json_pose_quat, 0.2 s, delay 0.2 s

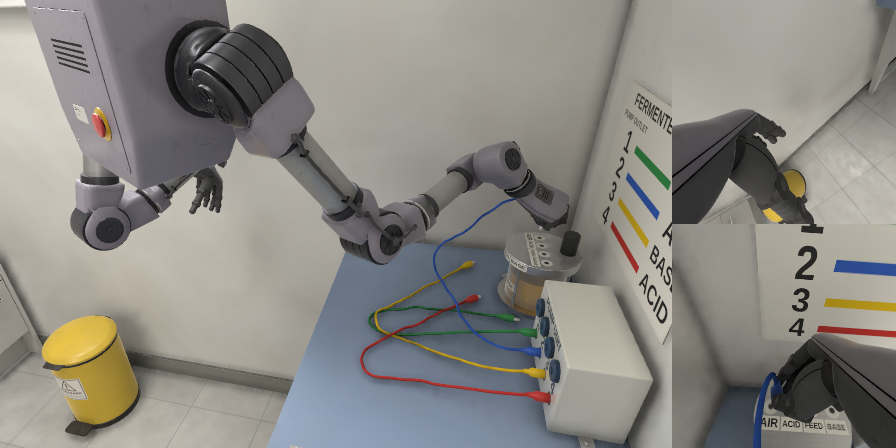R 654 -430 203, 49 15 -86, 27 -96 -2, 7, tips 14 33 124, 21 57 126, 5 53 125, -12 43 56, -28 40 51. L 211 307 154, -47 -2 -88, -78 -47 42, 96, tips 15 12 123, 26 -105 124, 5 -106 125, -16 -106 122, -40 -102 103. Base. Camera -289 -712 713, 61 62 -50, 70 -72 -4
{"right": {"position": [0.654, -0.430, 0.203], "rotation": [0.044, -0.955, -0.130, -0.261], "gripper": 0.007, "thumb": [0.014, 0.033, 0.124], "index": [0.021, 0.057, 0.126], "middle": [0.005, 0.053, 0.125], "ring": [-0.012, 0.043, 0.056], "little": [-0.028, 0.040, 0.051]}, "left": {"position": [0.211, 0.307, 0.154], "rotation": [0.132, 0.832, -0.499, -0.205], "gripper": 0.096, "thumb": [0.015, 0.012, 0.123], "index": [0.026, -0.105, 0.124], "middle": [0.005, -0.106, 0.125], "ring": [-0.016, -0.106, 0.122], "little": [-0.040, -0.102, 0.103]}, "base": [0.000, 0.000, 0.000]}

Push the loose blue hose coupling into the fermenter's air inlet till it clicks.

{"right": {"position": [0.662, -0.427, 0.182], "rotation": [0.045, -0.957, -0.128, -0.257], "gripper": 0.000, "thumb": [0.019, 0.053, 0.117], "index": [0.020, 0.042, 0.120], "middle": [0.005, 0.047, 0.122], "little": [-0.028, 0.041, 0.051]}}
